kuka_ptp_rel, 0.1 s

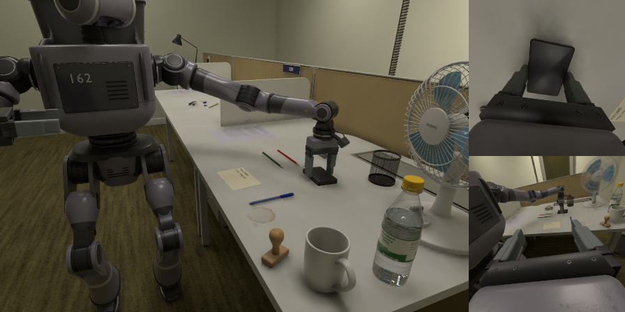R joints 38 26 -18 98 -63 81 -53, 423 -79 274, -18 98 -7, 98 18 -1, 94. L joints 47 58 -23 40 -125 90 -36, 422 661 23, 1 0 -100, -9 -100 0, 71. Torso joints 301. Camera 1138 94 436, -87 31 -38, 34 94 -1

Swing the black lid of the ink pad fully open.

R: PTP_REL {A1 -0.39, A2 -0.33, A3 -2.04, A4 1.08, A5 -1.36, A6 -2.46, A7 -0.47}
L: PTP_REL {A1 0.21, A2 0.76, A3 0.33, A4 1.35, A5 0.55, A6 1.15, A7 -0.52}
L: GRIP(55.0)
SET_torso({t1 -0.9})
